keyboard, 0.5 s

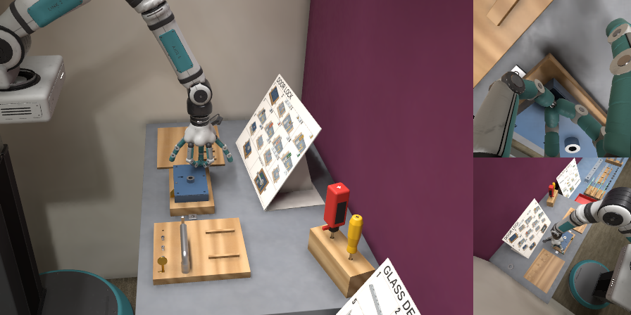R -99 831 1351, 0 100 0, 2 0 -100, 5, tips 0 -10 133, 94 -30 143, 7 8 133, -6 8 132, -94 -31 143. Base. Camera 1713, 1 51 86, 100 -2 0

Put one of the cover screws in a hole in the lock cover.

> f3 x5
